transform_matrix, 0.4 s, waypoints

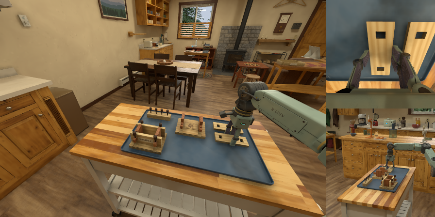R 710 -223 937, 0 0 -100, 100 -4 0, 56. Base. Camera 243 18 1371, 82 17 -55, 20 -98 0
matrix: 0.043 0.999 -0.003 0.710 0.999 -0.043 0.002 -0.223 0.001 -0.003 -1.000 0.937; gripper: 0.056
base: 0.000 0.000 0.000

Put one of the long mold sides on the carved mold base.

matrix: 0.043 0.999 -0.002 0.710 0.999 -0.043 0.001 -0.223 0.001 -0.002 -1.000 0.941; gripper: 0.050
